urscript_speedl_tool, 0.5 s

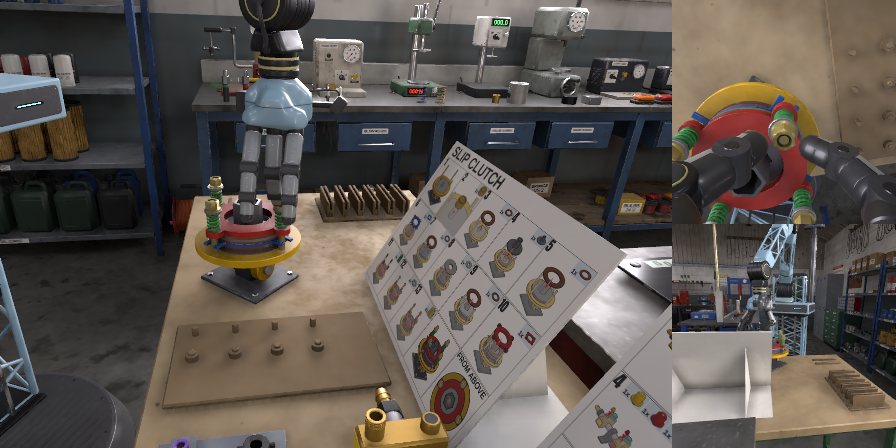R -81 269 726, 0 100 1, -8 1 -100, 24, tips 0 -25 176, 30 99 174, 0 23 178, -30 99 174. Base. Camera 1308, 2 41 91, 100 -4 0

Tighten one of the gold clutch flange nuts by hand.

speedl(in_tool([-0.165, 0.043, -0.038, 0.00, -0.01, -0.69]), a=5)
rq_move(197)
set_thumb([0.000, 0.000, 0.000])
set_index([0.000, 0.030, -0.022])
set_middle([0.000, -0.004, 0.000])
set_ring([0.000, 0.023, -0.017])
set_base([0.000, 0.000, 0.000])
